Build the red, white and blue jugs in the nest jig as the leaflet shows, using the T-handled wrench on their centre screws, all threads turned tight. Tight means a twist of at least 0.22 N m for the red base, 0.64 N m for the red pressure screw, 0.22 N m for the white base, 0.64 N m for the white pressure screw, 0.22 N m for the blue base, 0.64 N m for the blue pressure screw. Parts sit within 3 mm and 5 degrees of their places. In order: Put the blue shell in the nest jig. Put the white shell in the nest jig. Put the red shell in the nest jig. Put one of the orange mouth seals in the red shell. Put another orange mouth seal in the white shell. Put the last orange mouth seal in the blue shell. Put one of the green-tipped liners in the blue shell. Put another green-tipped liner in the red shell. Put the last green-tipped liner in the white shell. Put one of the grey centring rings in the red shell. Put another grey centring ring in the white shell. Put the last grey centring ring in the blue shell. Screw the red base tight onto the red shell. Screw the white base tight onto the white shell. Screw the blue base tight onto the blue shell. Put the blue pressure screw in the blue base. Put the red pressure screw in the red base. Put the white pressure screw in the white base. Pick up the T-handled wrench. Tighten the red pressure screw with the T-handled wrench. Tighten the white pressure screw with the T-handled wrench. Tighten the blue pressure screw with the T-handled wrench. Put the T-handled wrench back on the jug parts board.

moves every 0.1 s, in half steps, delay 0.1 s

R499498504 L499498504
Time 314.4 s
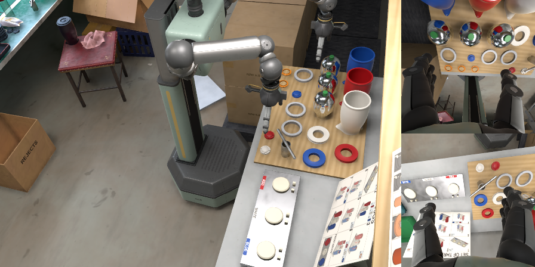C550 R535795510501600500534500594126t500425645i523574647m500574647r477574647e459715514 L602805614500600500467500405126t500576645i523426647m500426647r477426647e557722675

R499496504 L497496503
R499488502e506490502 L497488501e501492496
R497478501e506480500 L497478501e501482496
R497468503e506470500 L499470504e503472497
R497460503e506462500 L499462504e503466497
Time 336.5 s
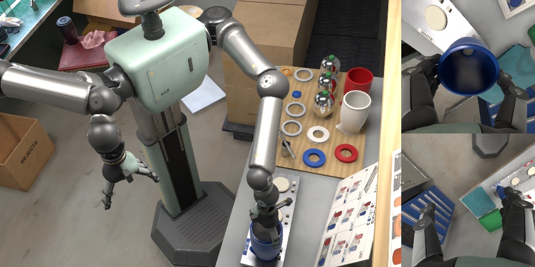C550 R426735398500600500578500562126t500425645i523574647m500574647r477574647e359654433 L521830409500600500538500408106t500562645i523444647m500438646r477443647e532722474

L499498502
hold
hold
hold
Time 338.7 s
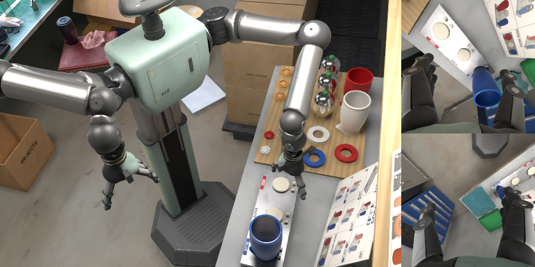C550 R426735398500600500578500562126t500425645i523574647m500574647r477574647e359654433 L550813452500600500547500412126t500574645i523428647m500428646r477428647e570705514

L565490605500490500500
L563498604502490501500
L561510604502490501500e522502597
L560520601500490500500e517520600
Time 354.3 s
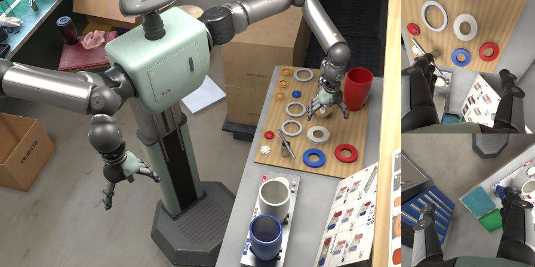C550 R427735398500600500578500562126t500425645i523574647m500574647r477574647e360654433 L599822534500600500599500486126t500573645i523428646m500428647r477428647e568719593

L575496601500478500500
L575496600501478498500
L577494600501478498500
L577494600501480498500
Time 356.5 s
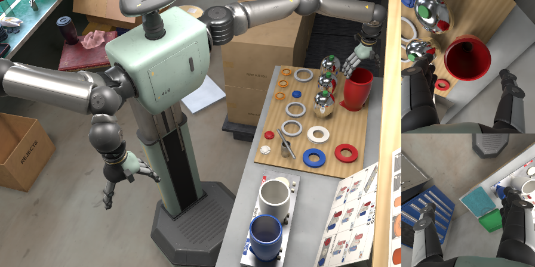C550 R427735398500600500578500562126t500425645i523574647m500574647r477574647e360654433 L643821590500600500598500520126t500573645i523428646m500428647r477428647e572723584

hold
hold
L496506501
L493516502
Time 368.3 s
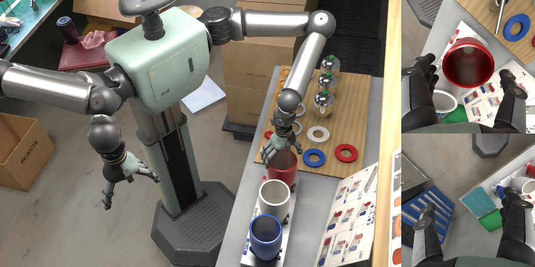C550 R427735398500600500578500562126t500425645i523574647m500574647r477574647e360654433 L544824481500600500597500525126t500574645i523429647m500427646r477428646e577716536

L499496504t500494500i500502500m500502500r500503500
L502488507t500491500i500507500m500506500r500507500
L505478516t500489500i500509500m500509500r500510500
L518474542t500490500i500510500m500510500r500510500
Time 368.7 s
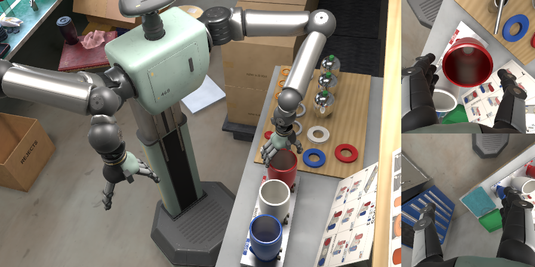C550 R427735398500600500578500562126t500425645i523574647m500574647r477574647e359654433 L544822483500600500597500525115t500566645i523435647m500433647r477435647e578715538

L531474569t500492500i500510500m500510500r500510500
L542482593t500494500i500511500m500510500r500511500e503490614
L548492608500498500500t500495500i500511500m500511500r500511500e493496626
L548500612t500495500i500511500m500511500r500512500
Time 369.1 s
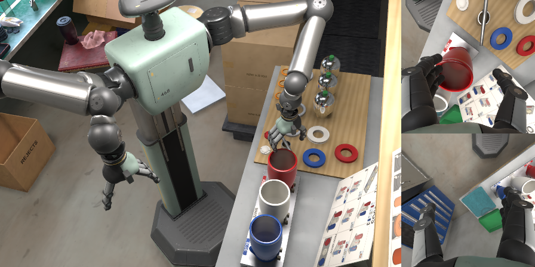C550 R427735398500600500578500562126t500425645i523574647m500574647r477574647e359654433 L553818501500600500597500526094t500558645i523447647m500446647r477448646e578713561

L546504613500498500500t500494500i500511500m500512500r500511500
L543508615t500493500i500505500m500510500r500505500
L539512613501498498500t500491500i500505500m500505500r500504500
L537514615501496498500t500491500m500503500
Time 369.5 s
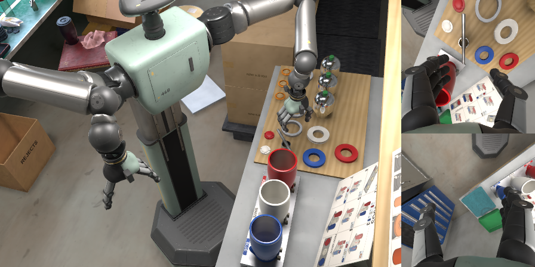C550 R427735398500600500578500562126t500425645i523574647m500574647r477574647e360654433 L563820525500600500596501527076t500551645i523456647m500458647r477457646e569718592

L532514617t500499500i500502500m500502500
L524516617501496498500t500491499i500507499m500508499r500508499e419514602
L517518619t500500499i500501500m500501500r500501500
L508522620t500497499m500499500
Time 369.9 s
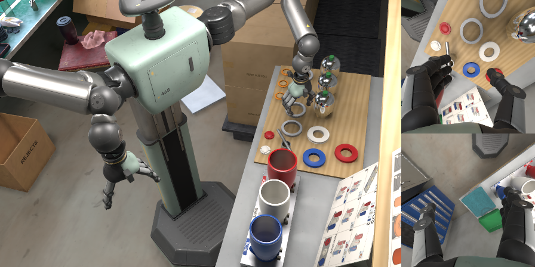C550 R427735398500600500578500562126t500425645i523574647m500574647r477574647e360654433 L569824551500600500596500529064t500544645i523461646m500462646r477462646e551722615

L500526618500496500500t500498500
L495530616
L491532615501496498500e418496547
L491536615t500499500e422498540
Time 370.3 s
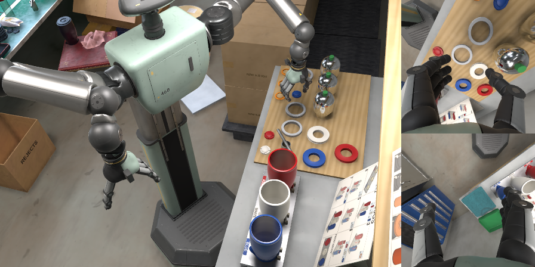C550 R427735398500600500578500562126t500425645i523574647m500574647r477574647e360654433 L569831577500600500595500532066t500543645i523459647m500460647r477459646e532721628

L493538615500498500500e434500529
L495540616500498500500e448502519
L499542615501496498500e457498516
L502542614e467502511
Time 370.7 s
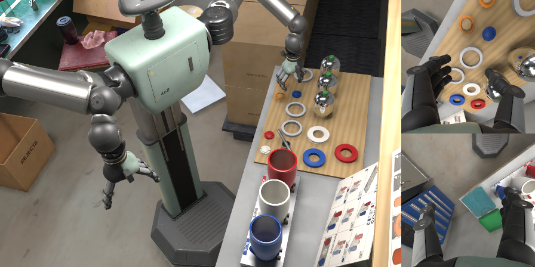C550 R427735398500600500578500562126t500425645i523574647m500574647r477574647e360654433 L568840602500600500594500534066t500543645i523459647m500459647r477459646e520721634

L502542614500498500500e479508506
L503544614500498500500e484516503
L506544613501498498500e494524500
L506544613e503530497
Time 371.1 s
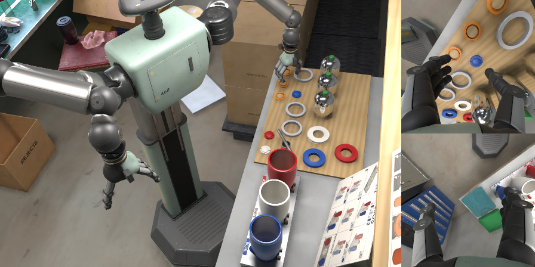C550 R427735398500600500578500562126t500425645i523574647m500574647r477574647e360654433 L570849627500600500594501535066t500543645i523459647m500459647r477459646e517725634

L505544609501498498500
L504542598
L508534588502498501500e524542485
L509528572e514556483
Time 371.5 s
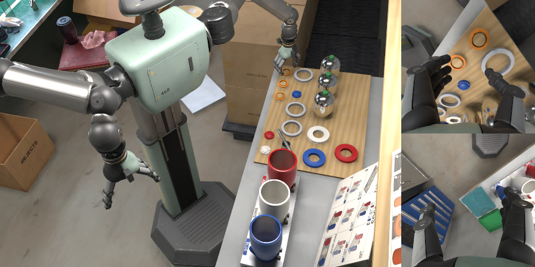C550 R427735399500600500578500562126t500425645i523574647m500574647r477574647e360654433 L571859649500600499593501536066t500543645i523459647m500459647r477459646e522733632

L504524554e501560484
L499518535e496550486
L498512520e499534489
hold
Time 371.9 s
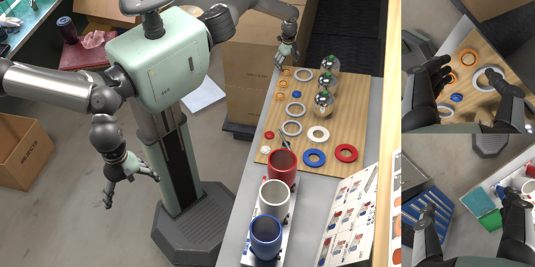C550 R427735399500600500578500562126t500425645i523574647m500574647r477574647e360654433 L572863657500600499593501536066t500543645i523459647m500459647r477459646e522743629

hold
hold
hold
hold
hold
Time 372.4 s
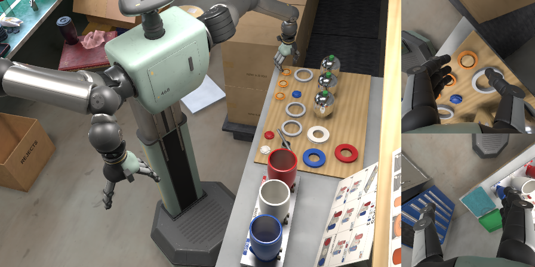C550 R427735399500600500578500562126t500425645i523574647m500574647r477574647e360654433 L572863657499600500593501536066t500543645i523459647m500459647r477459646e522744629

L499498497
hold
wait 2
L495512503
L492528506501500498500
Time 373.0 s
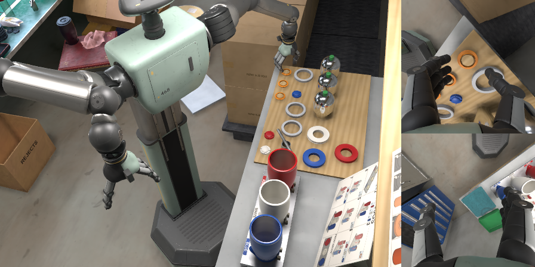C550 R427735399500600500578500562126t500425645i523574647m500574647r477574647e360654433 L572864657499600500593501536066t500543645i523459647m500459647r477459646e522745628

L494538505
L495540503
L497532501
L496518499
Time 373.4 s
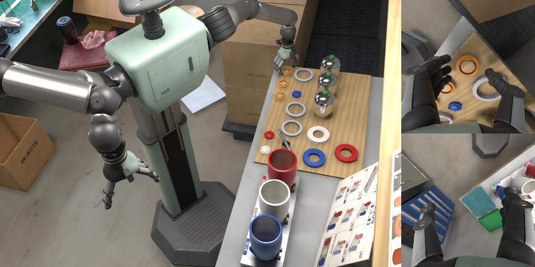C550 R427735399500600500578500562126t500425645i523574647m500574647r477574647e360654433 L571872658500600500593500537066t500543645i523459647m500459647r477459646e523756623

L499506497
hold
hold
hold
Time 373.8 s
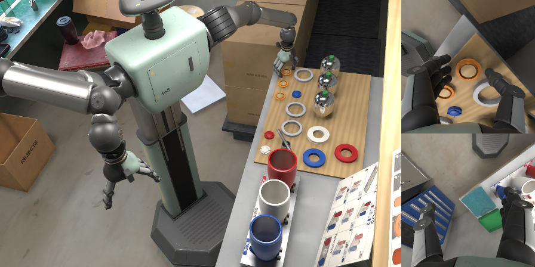C550 R427735399500600500578500562126t500425645i523574647m500574647r477574647e360654433 L571874658500600500593500536066t500543645i523459647m500459647r477459646e524757622

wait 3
L497500501t500496500i500503500m500504500r500504500
L497502501t500495500i500505500m500505500r500505500
L497502501t500495500m500505500r500505500
Lt500495500i500505500m500505500r500505500
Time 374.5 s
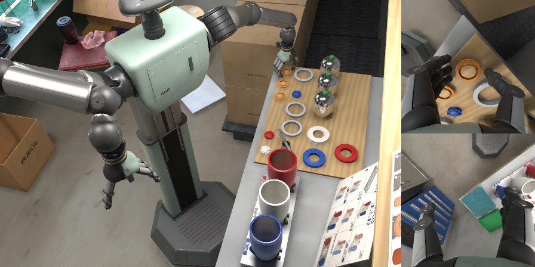C550 R427735399500600500578500562126t500425645i523574647m500574647r477574647e360654433 L571874658500600500593500536059t500540645i523462647m500463647r477463646e524758622

Lt500495500i500505500m500505500r500505500
Lt500495500
Lt500498500i500501500m500501500r500501500
Lt500498500i500501500m500501500r500501500
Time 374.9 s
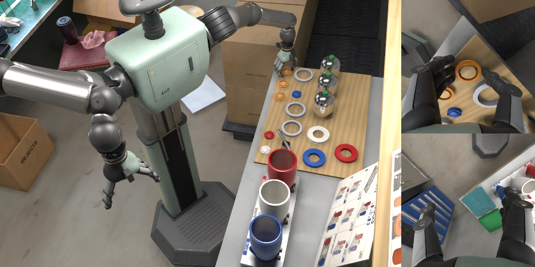C550 R427735399500600500578500562126t500425645i523574647m500574647r477574647e360654433 L571874658500600500593500536050t500535645i523467647m500467647r477468647e524758621

Lm500502500
hold
L498496499i500501500
L498484499t500498500r500501500e487500506
L499470497
L495460484
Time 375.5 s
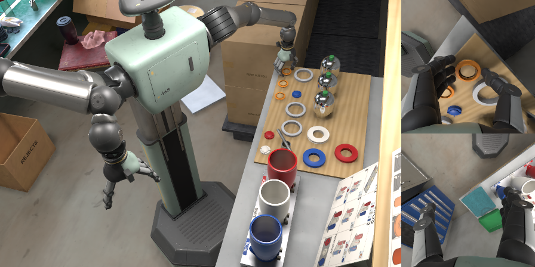C550 R427735399500600500578500562126t500425645i523574647m500574647r477574647e360654433 L571872658500600500593500537049t500534645i523468647m500467647r477468647e521757623

L495452463i500501500m500502500r500501500
L494444433t500498500
L494440408i500502500r500501500
L494440393
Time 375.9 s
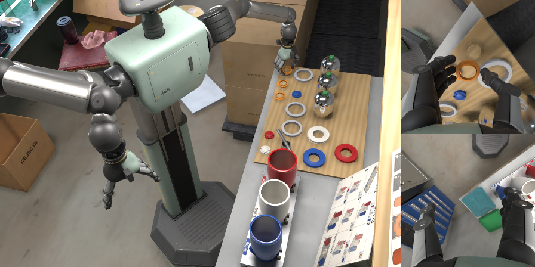C550 R427735399500600500578500562126t500425645i523574647m500574647r477574647e360654433 L570860645500600501593500536047t500533645i523469647m500469647r477469647e509751630

L495444385m500502500r500501500e477466518
L495450383e498450518
L493454382r500501500e519446514
L494456381e529456507
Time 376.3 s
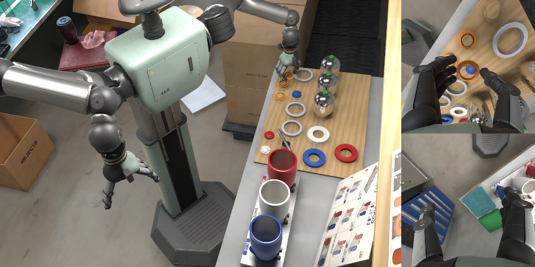C550 R427735398500600500578500562126t500425645i523574647m500574647r477574647e360654433 L569849620501600501593499536045t500533645i523470647m500470647r477470647e506741634

L495456379e535470501
L496458381t500499500e549468497
L496458381497500501500
L498458382i500501500e573472483
